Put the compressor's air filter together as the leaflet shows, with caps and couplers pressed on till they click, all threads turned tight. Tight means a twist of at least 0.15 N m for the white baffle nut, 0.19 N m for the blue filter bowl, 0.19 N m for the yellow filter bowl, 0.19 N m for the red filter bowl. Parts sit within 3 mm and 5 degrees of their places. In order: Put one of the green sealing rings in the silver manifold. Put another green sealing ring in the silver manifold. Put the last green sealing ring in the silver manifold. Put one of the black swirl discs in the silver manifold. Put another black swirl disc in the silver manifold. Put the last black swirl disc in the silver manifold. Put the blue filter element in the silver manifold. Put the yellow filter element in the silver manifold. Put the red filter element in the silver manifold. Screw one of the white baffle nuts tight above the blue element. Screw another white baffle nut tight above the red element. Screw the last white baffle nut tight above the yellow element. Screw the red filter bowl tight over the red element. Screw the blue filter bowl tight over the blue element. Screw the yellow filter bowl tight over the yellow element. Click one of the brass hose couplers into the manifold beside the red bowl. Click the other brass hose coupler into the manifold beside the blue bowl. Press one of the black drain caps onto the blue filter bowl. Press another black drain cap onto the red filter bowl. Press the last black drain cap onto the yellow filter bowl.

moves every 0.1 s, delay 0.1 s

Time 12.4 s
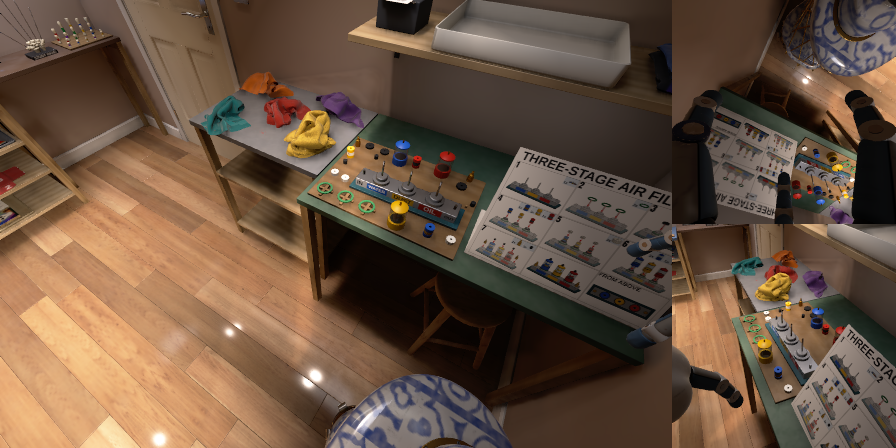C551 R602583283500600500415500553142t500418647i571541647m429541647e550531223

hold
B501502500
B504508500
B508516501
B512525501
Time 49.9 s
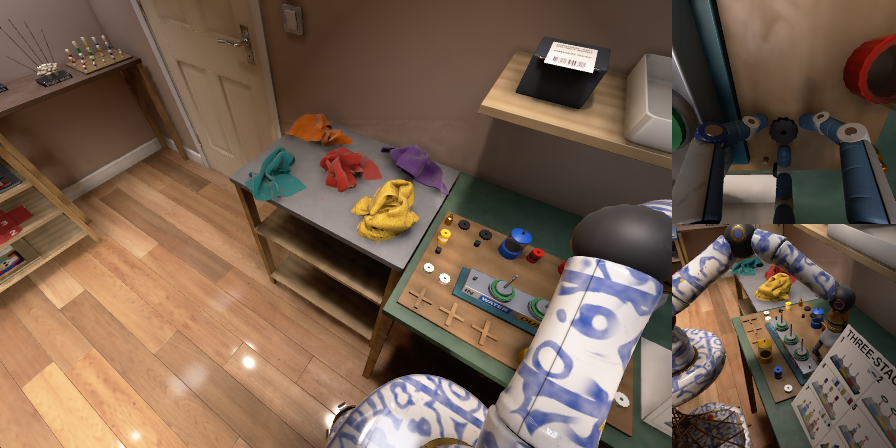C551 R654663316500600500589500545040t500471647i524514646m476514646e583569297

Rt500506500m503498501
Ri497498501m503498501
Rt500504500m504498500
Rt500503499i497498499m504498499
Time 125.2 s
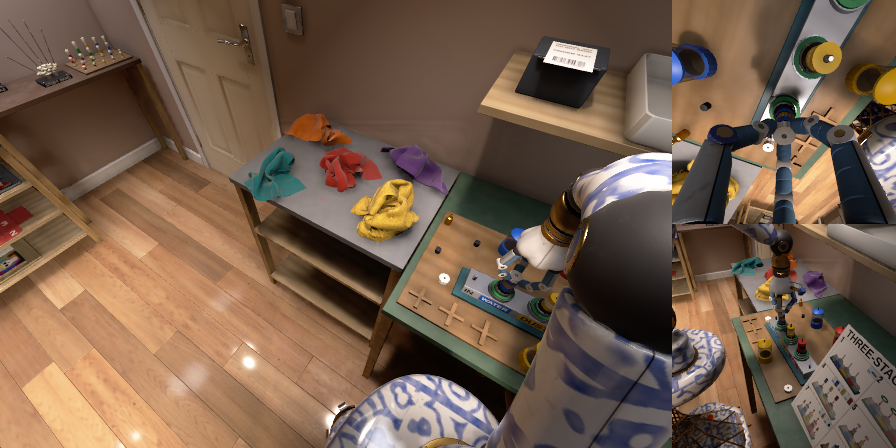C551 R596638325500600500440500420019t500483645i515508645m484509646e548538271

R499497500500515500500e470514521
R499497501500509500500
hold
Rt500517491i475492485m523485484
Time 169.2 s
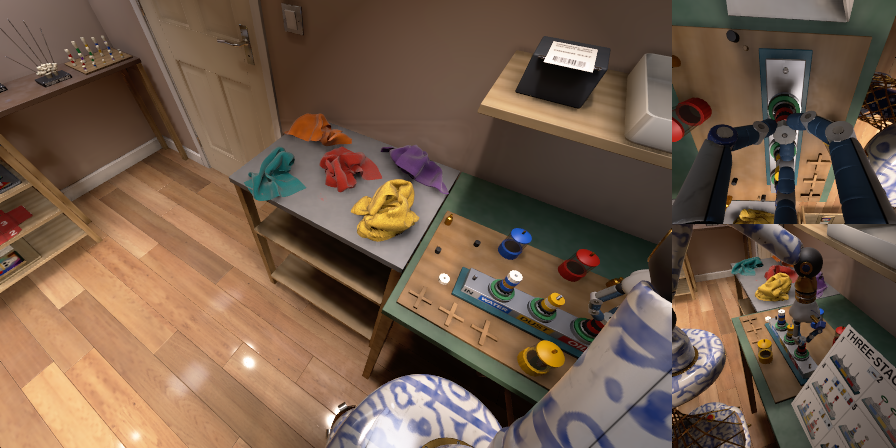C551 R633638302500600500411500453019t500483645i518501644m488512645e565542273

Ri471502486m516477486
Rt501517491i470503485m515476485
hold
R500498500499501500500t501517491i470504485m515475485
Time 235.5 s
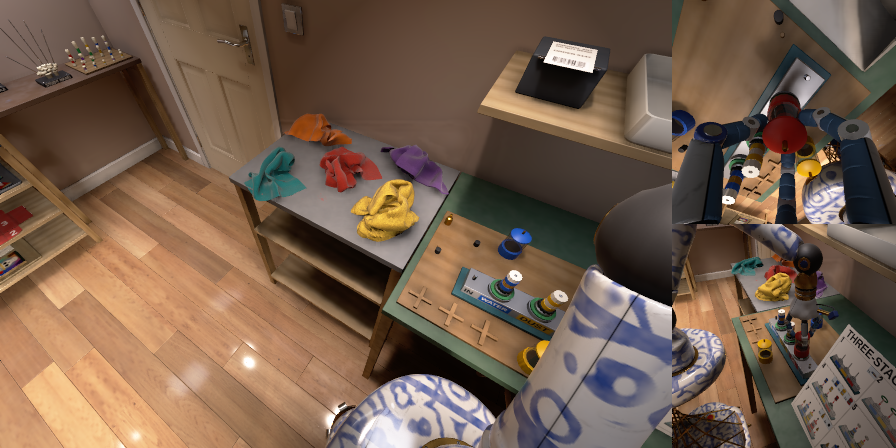C551 R632636302500600500445500416043t500471646i529510646m478519645e561544279

R500498499t500512496i477502493m506479494
Ri477505493
Rt500511496i477506493m507482494
Rt500506498i488501497m505493497
Rt500501500i500499500m501501500
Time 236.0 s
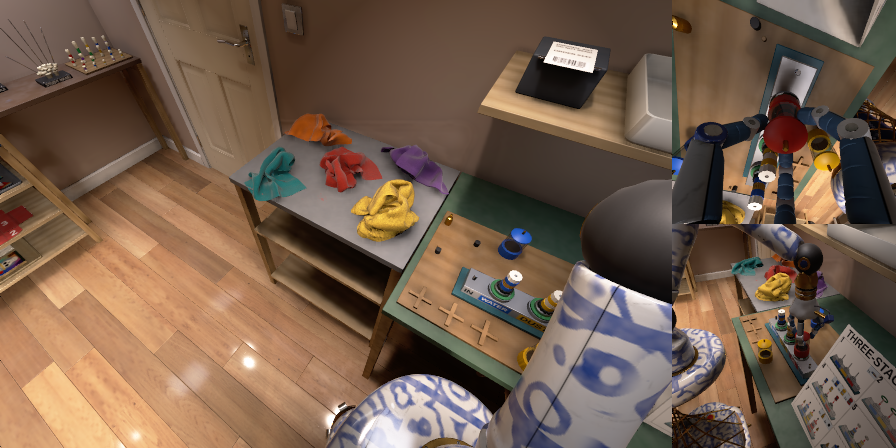C551 R632636302500600500431500427043t500472646i529508646m476517646e560544280

Rt500499500i501500500m500501500
Rt500499500i502501500m500501500
Rt500499500m499501500
Rt500498500i502502500m498501500
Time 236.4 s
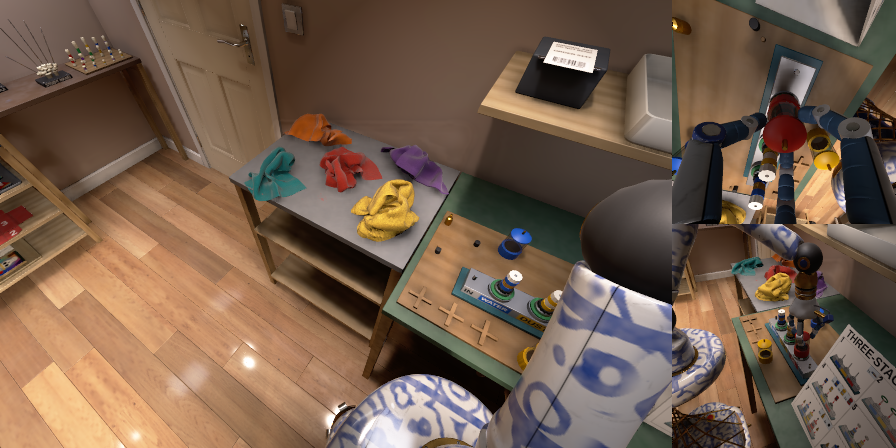C551 R632636302500600500430500428048t500469646i532508646m475519646e560544280

Rt500495499i502505500m495501500
Rt500494500i501507501m495500501
Rt500496500i500507500m495500500
Ri499505500
Rm498500500
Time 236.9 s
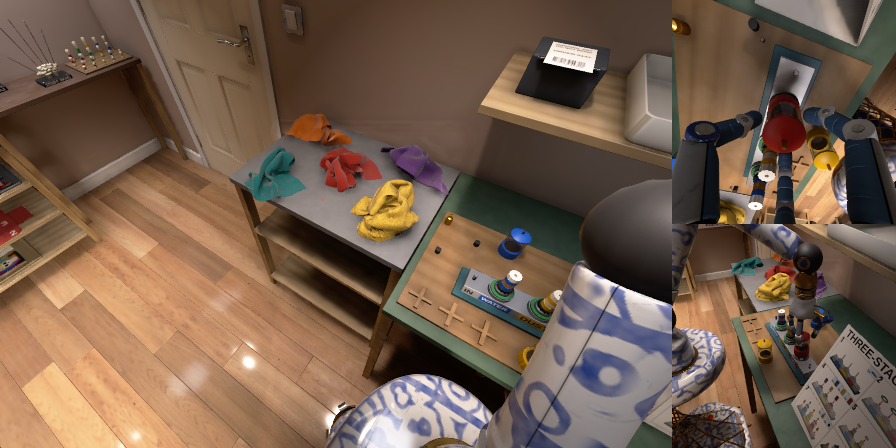C551 R632636302500600500430500428056t500463646i533515646m470519647e560544280

Ri500502500
hold
hold
R500495500498498499500
R499489501496495499500
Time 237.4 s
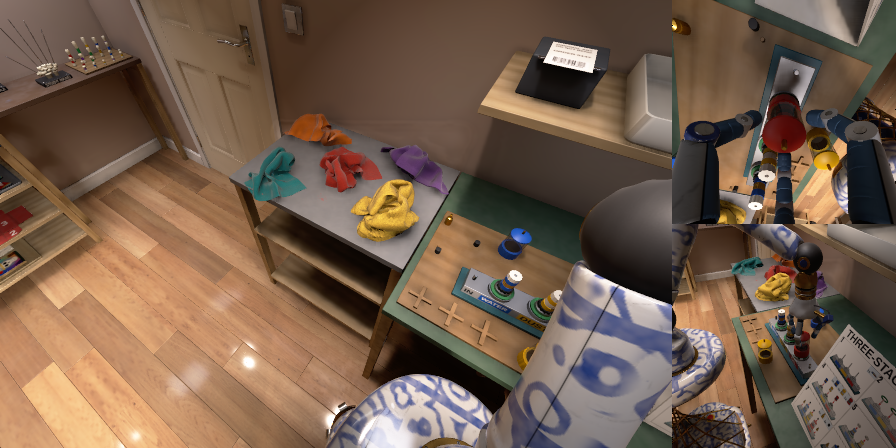C551 R632635302500600500431500428058t500463646i532518646m468519646e560544280

R499488503496486499500
R500489507497475499500t500498500i501501500m498500500
R498490512497462500500
R496492516497452501500m499500500
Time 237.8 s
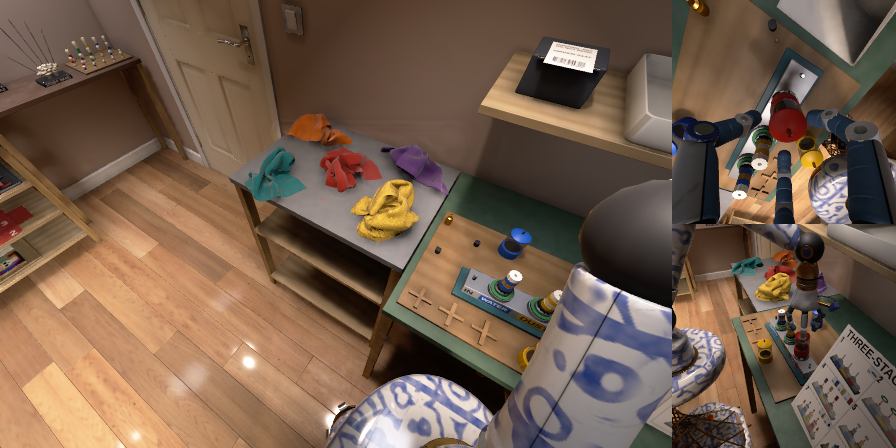C551 R632630304503600495454497411059t500462646i533519646m468519646e559543279

R494496520499448502500
R492499524500447503500
R490501528500447503500
R489503530501448502500
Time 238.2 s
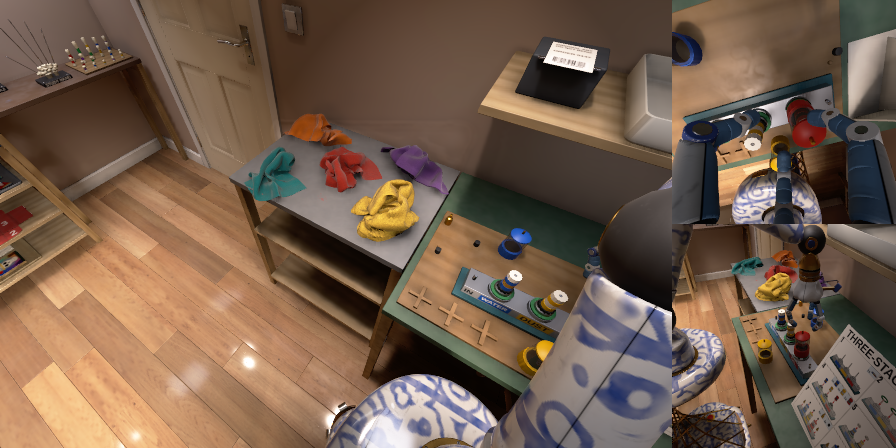C551 R629629313504600495532494405061t500461646i533519646m467519646e560542276

R488505531502449501500
R488506532503449500500
R488507534503449499500
R488508534503449497500
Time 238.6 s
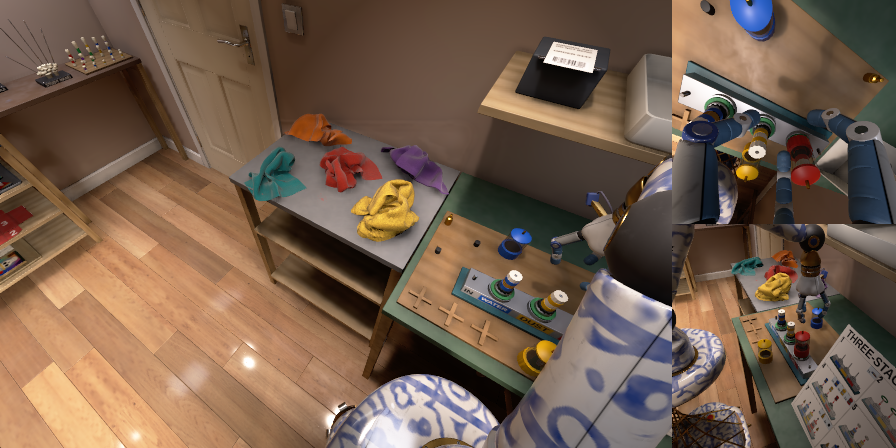C551 R624631327505600501589496455061t500461646i533519646m467519646e562543277

R489508535504449495500
R491508534504450493500
R492508534504450491500
R493508533504451489500
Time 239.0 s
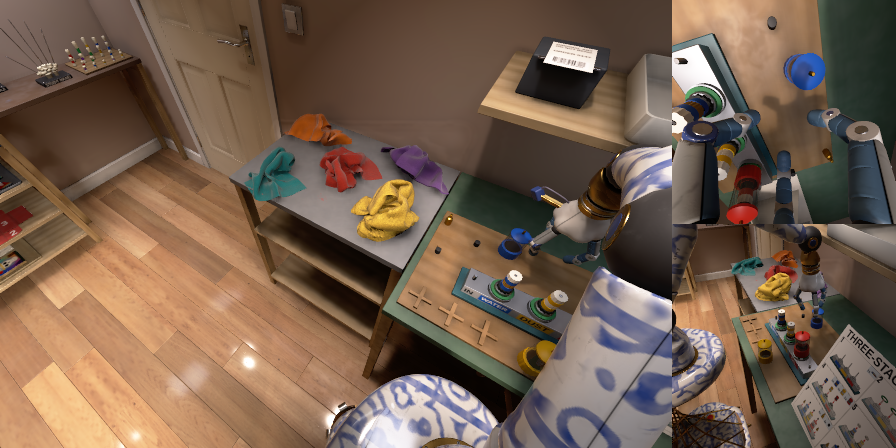C551 R620635343509599511595488530061t500461646i533519646m467519646e564544279

R494507530503454488500
R496505527503460488500
R497503523503473490500
R499502518503486494500
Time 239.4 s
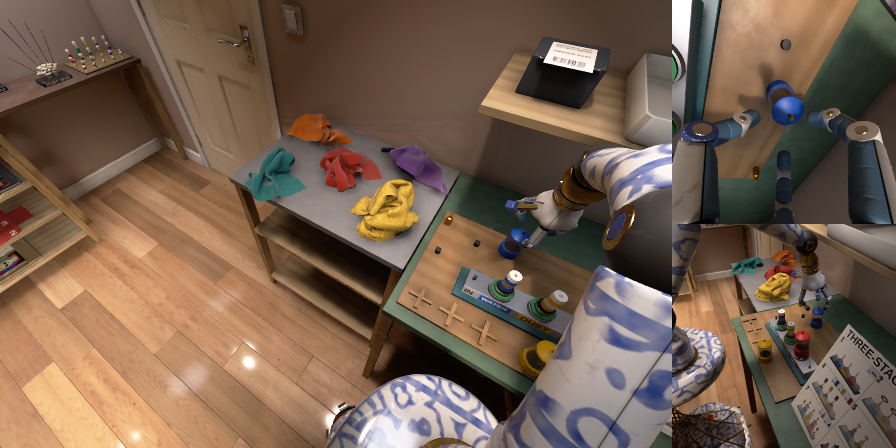C551 R618637356516596523554472579061t500461646i533519646m467519646e566546280

R499501510502495497500
hold
R500499500500500500500
hold
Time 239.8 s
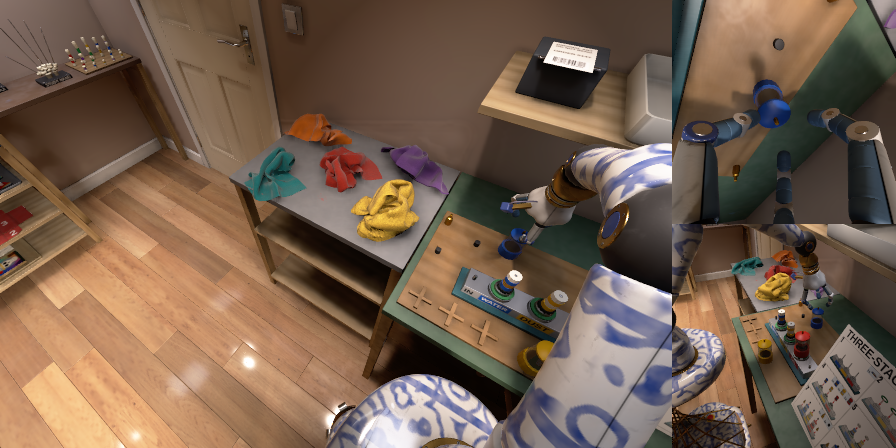C551 R617638360518595526546468583061t500461646i533519646m467519646e566547281

hold
hold
R500502499
R500506499
R500511500499500501500
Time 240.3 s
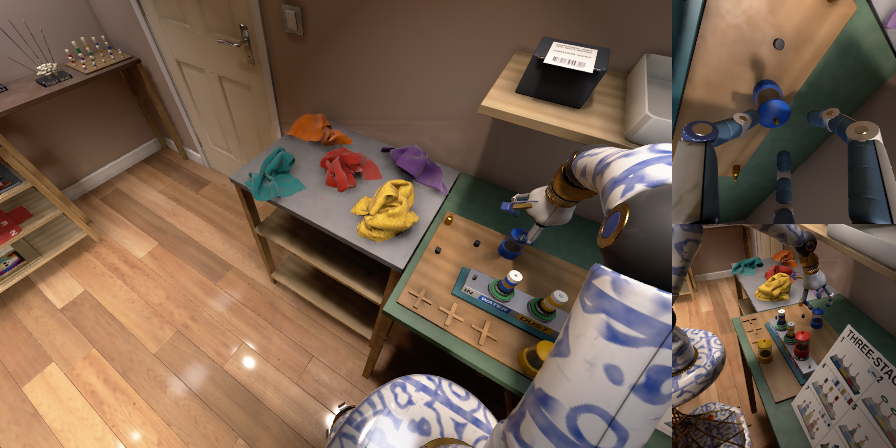C551 R617638360517595526546469583061t500461646i533519646m467519646e567547282

R501514500498500501500
R501516500497500502500e502509511
R500516499496500503500
R500517500495500504500
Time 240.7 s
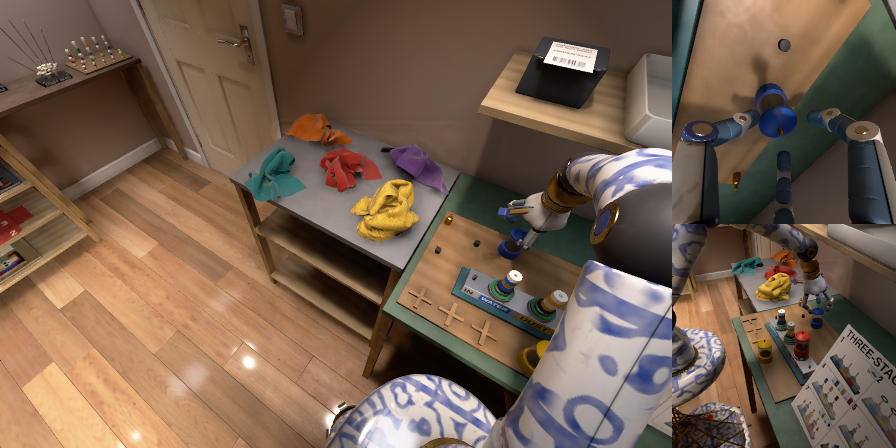C551 R617644360516596523547472584061t500461646i533519646m467519646e568549285

R501516500493500504500
R501517500491500506500
R501516500490500507500
R502514500491500507500
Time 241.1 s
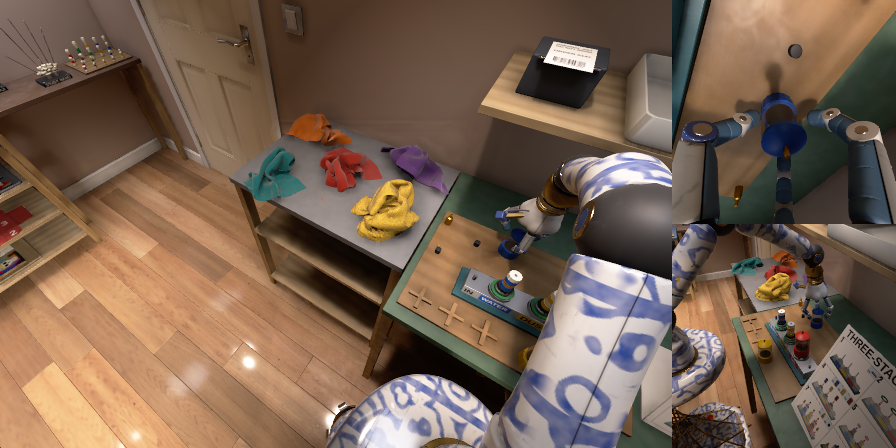C551 R618651360509599513548485586061t500461646i533519646m467519646e571556291

R501512500492500506500
R500508500494500504500
R500504501
R500502500
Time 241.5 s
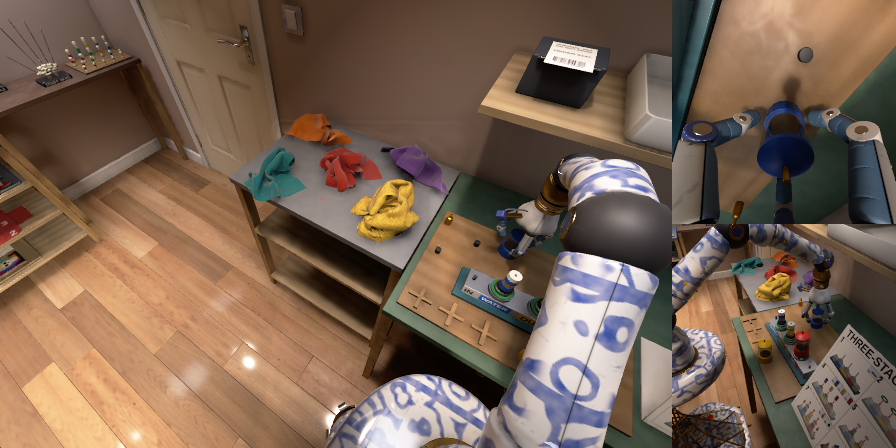C551 R618656359500600500549499587061t500461646i533519646m467519646e576565297

hold
hold
R500499500t500502500i498499500m502499500
Rt500508500i493496500m504498500
Rt500510500i496498500
